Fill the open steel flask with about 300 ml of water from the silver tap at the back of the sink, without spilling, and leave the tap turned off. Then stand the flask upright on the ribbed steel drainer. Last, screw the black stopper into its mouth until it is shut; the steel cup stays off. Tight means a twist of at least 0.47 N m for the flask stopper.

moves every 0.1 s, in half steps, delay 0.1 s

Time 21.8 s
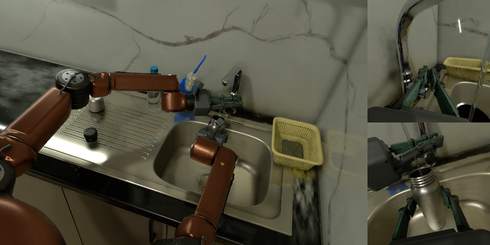C540 R542680443527548584595501469065e503645302 L562655463599504515514528405011e418624426

hold
hold
hold
hold
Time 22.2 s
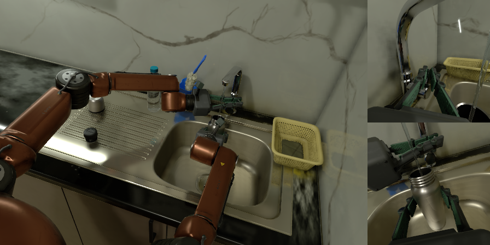C540 R542680443527548584595501469065e503645302 L562655463599504515514528405011e418624426

hold
hold
hold
hold
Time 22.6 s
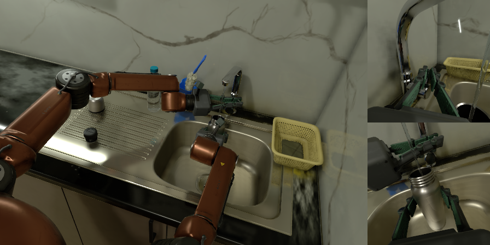C540 R542680443527548584595501469065e503645302 L562655463599504515514528405011e418624426

hold
hold
hold
hold
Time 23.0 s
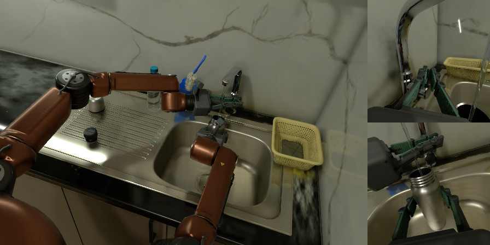C540 R542680443527548584595501469065e503645302 L562655463599504515514528405011e418624426

hold
hold
hold
hold
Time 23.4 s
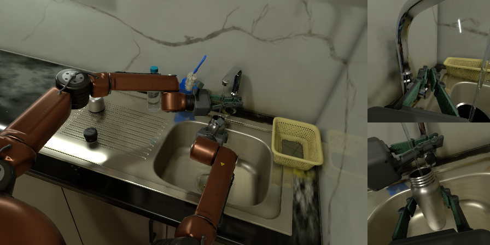C540 R542680443527548584595501469065e503645302 L562655463599504515514528405011e418624426

hold
hold
hold
hold
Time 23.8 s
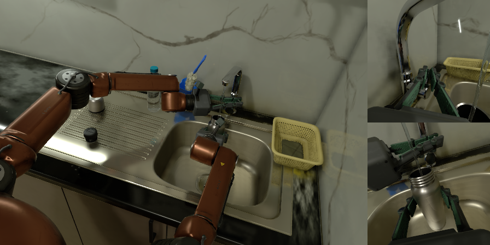C540 R542680443527548584595501469065e503645302 L562655463599504515514528405011e418624426

hold
hold
hold
hold
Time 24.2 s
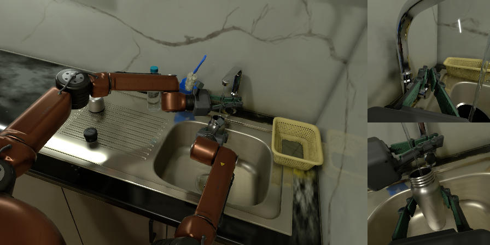C540 R542680443527548584595501469065e503645302 L562655463599504515514528405011e418624426

hold
hold
hold
hold
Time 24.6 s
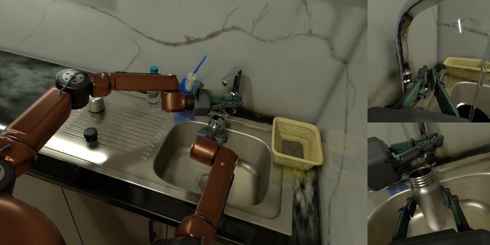C540 R542680443527548584595501469065e503645302 L562655463599504515514528405011e418624426

hold
hold
hold
hold
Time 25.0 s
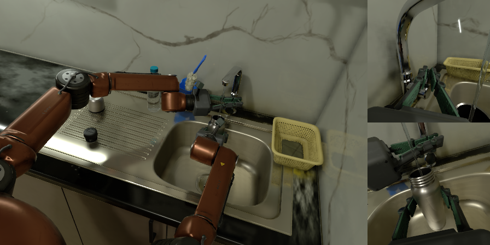C540 R542680443527548584595501469065e503645302 L562655463599504515514528405011e418624426

hold
hold
hold
hold
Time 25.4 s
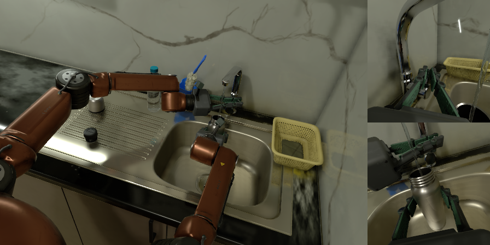C540 R542680443527548584595501469065e503645302 L562655463599504515514528405011e418624426

hold
hold
hold
hold
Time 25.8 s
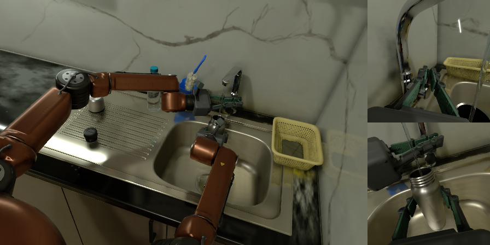C540 R542680443527548584595501469065e503645302 L562655463599504515514528405011e418624426

hold
hold
hold
hold
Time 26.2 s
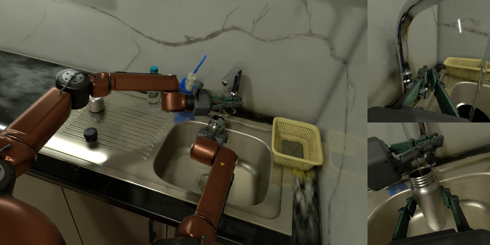C540 R542680443527548584595501469065e503645302 L562655463599504515514528405011e418624426

hold
hold
hold
hold
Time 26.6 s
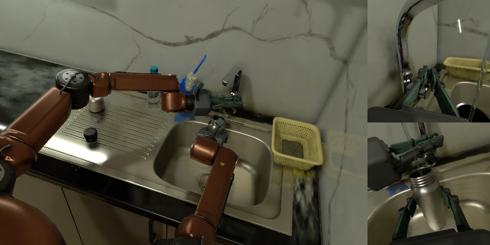C540 R542680443527548584595501469065e503645302 L562655463599504515514528405011e418624426

hold
hold
hold
hold
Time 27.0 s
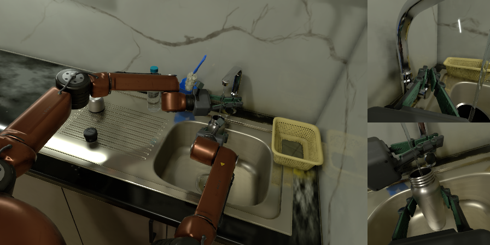C540 R542680443527548584595501469065e503645302 L562655463599504515514528405011e418624426

hold
hold
hold
hold
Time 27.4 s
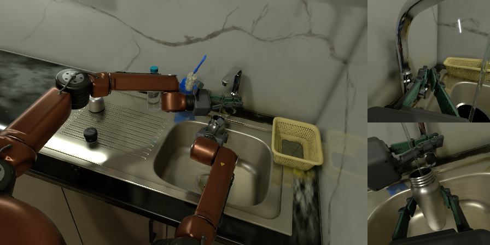C540 R542680443527548584595501469065e503645302 L562655463599504515514528405011e418624426

hold
hold
hold
hold
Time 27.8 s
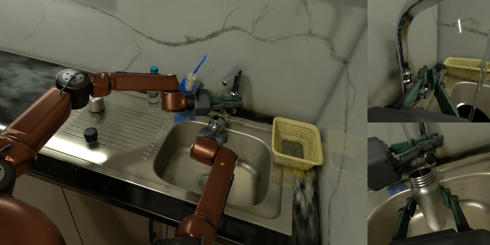C540 R542680443527548584595501469065e503645302 L562655463599504515514528405011e418624426

hold
hold
hold
hold
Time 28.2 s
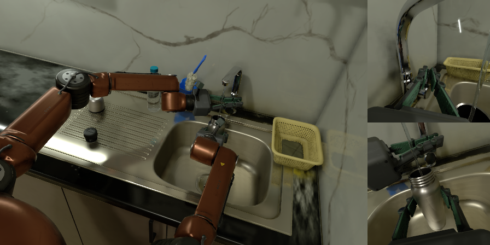C540 R542680443527548584595501469065e503645302 L562655463599504515514528405011e418624426

hold
L496500493500498500500
L490498494492492502500
L484494496484484502500
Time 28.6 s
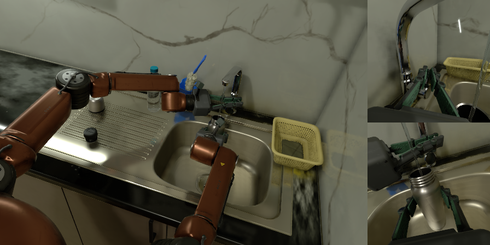C540 R542680443527548584595501469065e503645302 L562655463599504516514528405011e418624426

L477490498476480502504
L473488499469476502500
R497494497 L469490500463476500500
R498494499 L468492503462478498500
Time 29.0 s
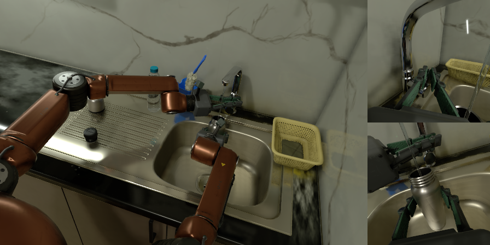C540 R542680442527548583595501469065e503645302 L561654463597507524522519404012e414628427

L468496505459480495500e465574499
L470498504461484494490e470558498
R499494496 L474500505467488492500e479540498
L486500502483494498500e491522498
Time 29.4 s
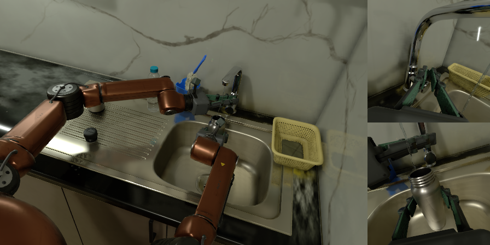C540 R542680443527548584595501469065e503645302 L557653464594510532532500405013e409638427

L498502499499498502500e499508498
Le502504499
L499500498
hold
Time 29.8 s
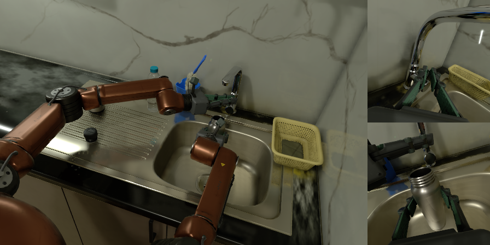C540 R542680442527548584595501469065e503645302 L556653464594511533534498406012e408640427

L498500499
R499494498
L498500499496498501500
hold
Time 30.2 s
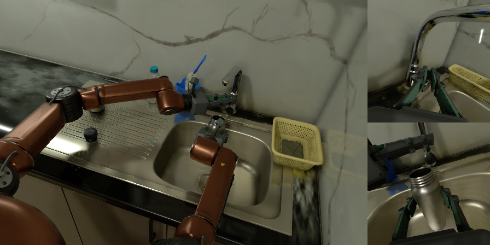C540 R542680443527548584595501469065e503645302 L556653464594511533534498406012e408640427

hold
hold
L498500499496498501516
hold
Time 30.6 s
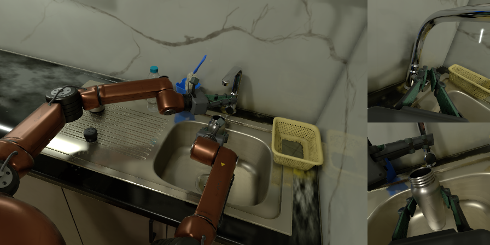C540 R542680443527548584595501469065e503645302 L556653464594511533534498406012e408640427

hold
hold
hold
hold
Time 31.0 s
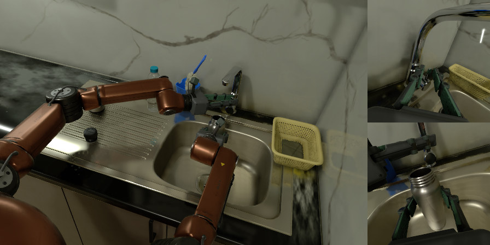C540 R542680443527548584595501469065e503645302 L555653464593512534534497406028e408641427

R498496494 L488496493
R497496490 L467492484502500499500
R494494477 L437488474
R488494462502500499500 L409480463504500501500
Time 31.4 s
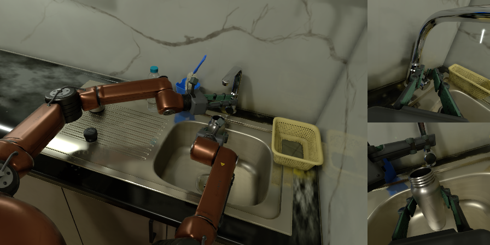C540 R542680442527548583595500469065e504645302 L554653464593512534534497406028e406642427

R480494441506500498500 L392470455e386488500
R473494422508500498500 L382460447504502501500e377470496
R468490405510500497500 L385446442503502503500e384434494
R466484397512500497500 L396428439499502511500e396396491
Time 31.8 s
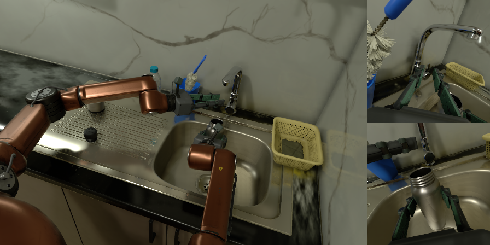C540 R539679435528545584595500468065e513654292 L538649458593512534535499406028e390642427

R462470400512498497500 L417410438495502520500
R459454412512494497500 L436394441491502529500
R453434428510490497500 L452384445488502539500
R447422444508484498500 L462380450485502544500
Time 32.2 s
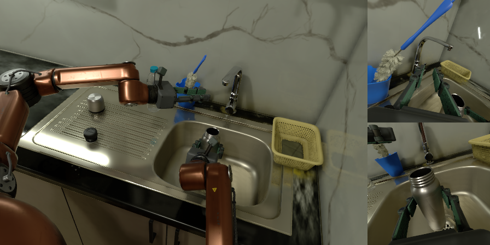C540 R534676420528540587595500469065e522665276 L524637449592520533534500406028e376623425

R445412457506482498500 L461388455483508544500
R444410463504480499500 L449404456485514544500
R442406470504478499500 L432426463486522541500
R439404473504476499500 L412446468490528538500
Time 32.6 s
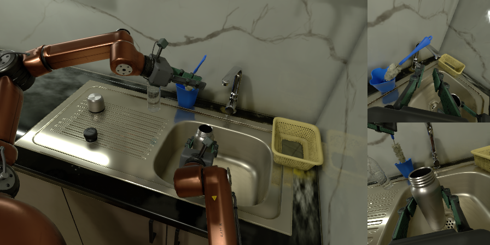C540 R525664412521536591597500477065e527665269 L517620442585544529532500405028e376610423

R435404481504476499500 L398466476491534536500
R430410486502476499500 L389482481493536535500e428396441
R421416492502476499500 L382494485496538530500e423378424
R417424498504476499500 L377500490497540528500e427388421
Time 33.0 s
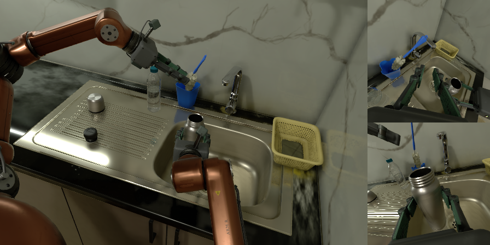C540 R515650408509535593600500490065e530659268 L502614437577562513516500401028e369600418

R410434506504476499500 L370508496499540525500e435420429
R404446514504476501500 L364516502500540523500e442450441
R399456524502476501500 L362524503502542522500e449468452
R398464528502476501500 L362528503502542522500
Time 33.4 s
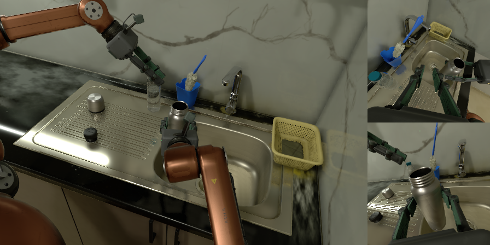C540 R501639409497534594600500503065e530653272 L482615436568574496494501400028e358584406

R399472532502478499500 L361532501504544522500
R397480534502478499500 L362536503504544522500
R398490538502480499500 L362540502506544521500
R397496539502480499500 L364542502508542523500
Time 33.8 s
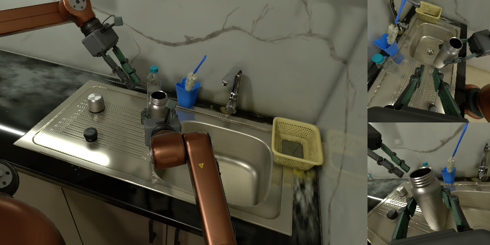C540 R485634414485533593599500516065e525650280 L460620436556581483470501405028e351581400

R401506539502482499500 L365544500510542522500
R404514537502482501500 L369548498513542524500
R414524534502484501500 L375552497515542523500
R426536526502486501500 L381558495517540524500
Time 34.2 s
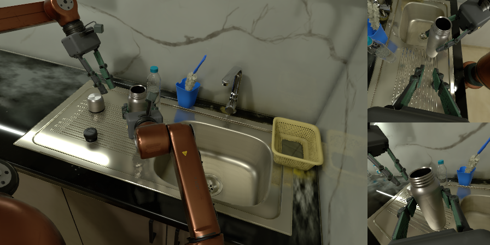C540 R469635421475532591596500527065e518650288 L439627436542587476449501414028e346579395

R446544521502490499500 L394562492518536526500
R462546512502492499500 L414564488519530526500
R477542506 L438560486519524524500
R488536501 L464558483518516520500
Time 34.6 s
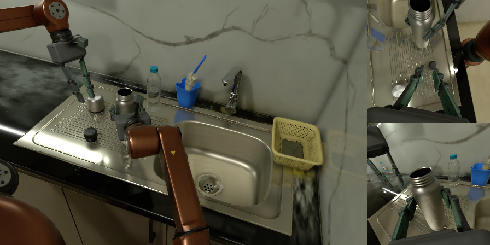C540 R458642425469531590594500533065e513653292 L422637435525594478432501426028e342577389

R494524500 L482544486514510515500
L493528489
hold
hold
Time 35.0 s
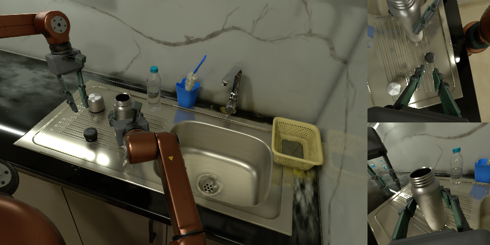C540 R457647426468531589594500534065e512656292 L417645433515598484427500432028e341576386

hold
hold
hold
hold
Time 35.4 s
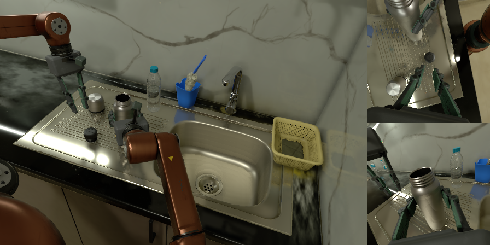C540 R457647426468531589594500534065e512656292 L417645433514598485427500432028e341575386

L501498498
hold
hold
L508508492505500505540
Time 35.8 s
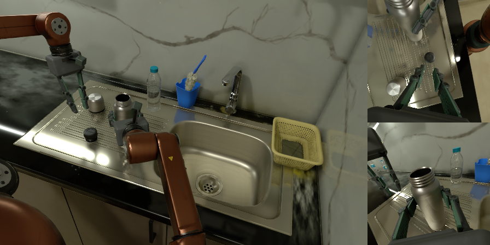C540 R457647426468531589594500534065e512656292 L417645433514598485427500432028e341575386

L516520483509500510540
L526538472515500517540
L532550464520500519536
L532564464520500519500
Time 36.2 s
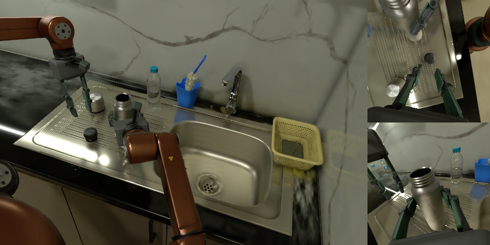C540 R457647426468531589594500534065e512656292 L419648431510599489427500432045e343575387

L528570467517500516500
L522570475511500511500
L514562484508500506500
L508550490505500503500
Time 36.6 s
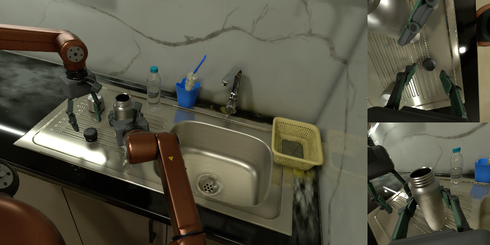C540 R457647426468531589594500534065e512656292 L424659426500600498427499432072e347574390

L505538495
hold
L501512498
hold
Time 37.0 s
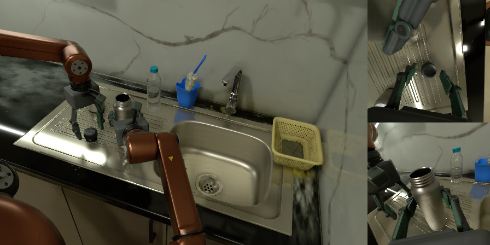C540 R457647426468531589594500534065e512656292 L425666425498600500427499432072e349575393

L499500498
hold
hold
L499498498500500500460
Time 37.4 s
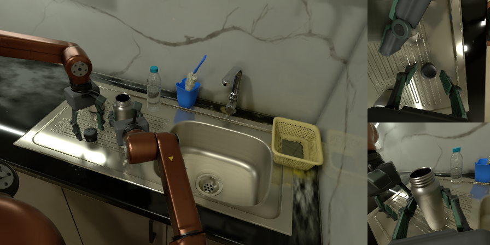C540 R457647426468531589594500534065e512656292 L425667425499600500427499432072e349575393

L499498498500500500460
L500498500500500500460
L500498500500500500465
hold
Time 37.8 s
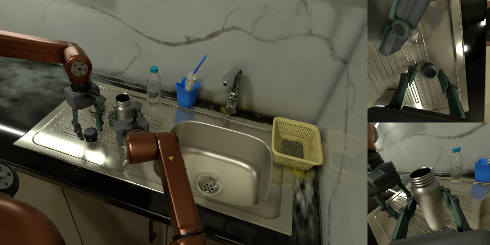C540 R457647426468531589594500534065e512656292 L425667425499600500427499432056e349575393

hold
hold
hold
hold
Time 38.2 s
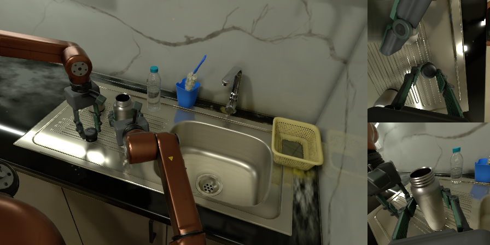C540 R457647426468531589594500534065e512656292 L425666425499600500427499432047e349575393

hold
L499486498500496500500
L499464498500490500500
L501432498502480499500
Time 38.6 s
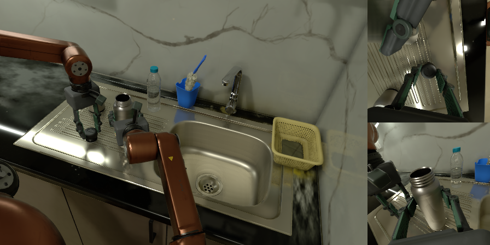C540 R457647426468531589594500534065e512656292 L425666425499600500427499431046e349575393

L501402498502470499500e492486479
L504380499500462500500e489498489
L506368498500458500500e491506498
L510366497500454500500e497516513
